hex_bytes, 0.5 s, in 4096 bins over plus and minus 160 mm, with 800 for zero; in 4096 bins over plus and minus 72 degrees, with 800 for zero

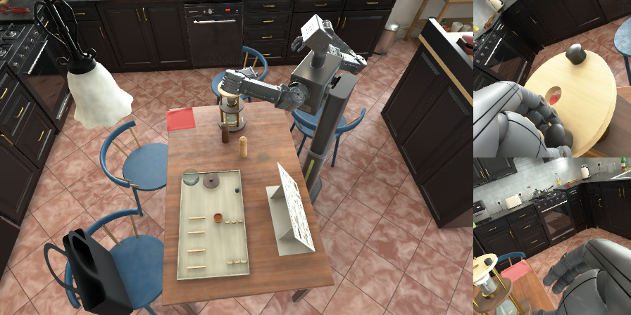R 377 1068 1619, -53 50 -68, -79 0 62, 27, tips 13 20 105, 18 59 106, 3 59 106, -11 60 102, -23 61 92. L 3 1168 1334, 1 100 -2, 74 -2 -67, 17, tips 14 -25 104, 20 -56 105, 5 -54 104, -8 -34 51, -17 -33 46. Base. Camera 1516, 0 81 58, 100 0 0

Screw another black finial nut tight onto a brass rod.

7FE8007FD800800800A9E8008008008008008008008008008008008008008008007F57F280E8037F4D63F907DC8C185D8187938298017A982C8027F67DC7FE7F27EA800800800
